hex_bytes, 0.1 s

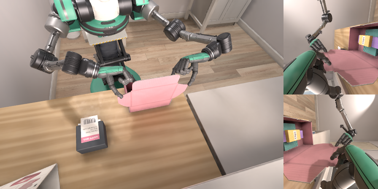R -31 475 323, 58 65 -49, 74 -17 65, 41, tips 15 9 124, 15 85 126, 6 44 74, -10 41 66, -22 40 60. L 198 471 379, -29 65 -70, 95 16 -25, 41, tips 15 -8 124, 16 -85 125, 6 -43 75, -10 -40 66, -21 -39 60. Base. Camera 1447, 4 84 53, 100 -5 0

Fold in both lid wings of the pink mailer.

8507FA84986C7EF85F93180080080080080080080080080080080080080080080083F8088517A67F37C2929800800800800800800800800800800800800800800800800800800
